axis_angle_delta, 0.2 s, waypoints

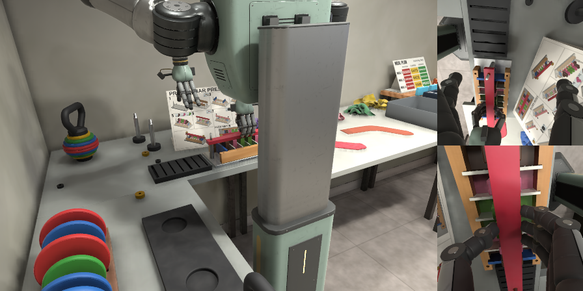R 382 -120 103, -8 1 -100, -100 0 8, 25, tips 0 -23 144, 23 20 146, 0 20 146, -23 20 146. L 445 117 261, 0 -1 -100, 100 0 0, 126, tips 0 76 145, 23 -102 130, 0 -74 147, -23 -102 130. Base. Camera -649 457 548, 84 -37 -39, -42 -91 -4

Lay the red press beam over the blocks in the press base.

right position: -0.1 0.0 -0.1; rotation: 0.54 -0.83 0.15 0.1; gripper: 1.1; thumb: 0.0 1.5 -0.5; index: 0.0 -0.9 -0.2; middle: 0.0 -0.9 -0.2; ring: 0.0 -0.9 -0.2
left position: 0.0 0.0 0.0; thumb: 0.0 0.0 0.0; index: 0.0 -0.2 -0.2; middle: 0.0 0.1 0.0; ring: 0.0 -0.2 -0.2
base: 0.0 0.0 0.0
